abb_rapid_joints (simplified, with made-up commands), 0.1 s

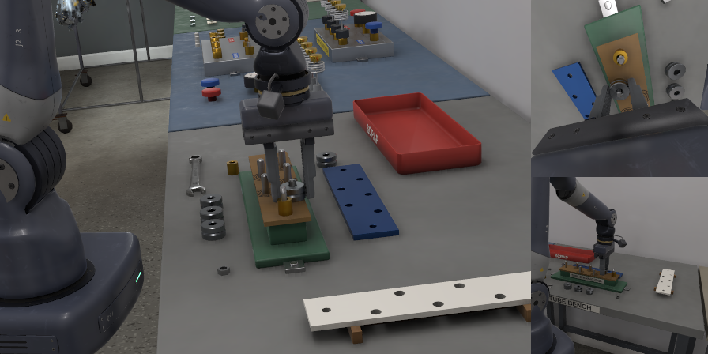R joints -1 19 98 0 63 -105, 436 4 58, 0 0 -100, -96 -27 0, 32. Torso joints 399. Base. Camera 620 -1034 454, -19 92 -34, 98 17 -9
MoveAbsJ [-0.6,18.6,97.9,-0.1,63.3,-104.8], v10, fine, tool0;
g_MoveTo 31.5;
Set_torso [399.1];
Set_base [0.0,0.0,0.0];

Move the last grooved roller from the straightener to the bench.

MoveAbsJ [-0.6,18.5,98.2,0.0,62.7,-104.9], v20, fine, tool0;
g_MoveTo 0.0;
